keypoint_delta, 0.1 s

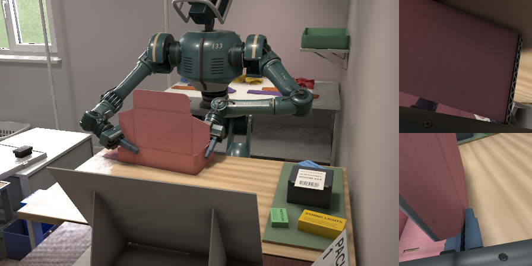R -234 535 1321, 84 41 -36, -40 0 -92, 2. L -11 544 1304, -38 59 -71, 91 11 -40, 55. Base. Camera 594, -1 34 94, 100 2 0

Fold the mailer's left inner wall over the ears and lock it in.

R502500499500498499505498507 L491493495515521518523535516 B500500500
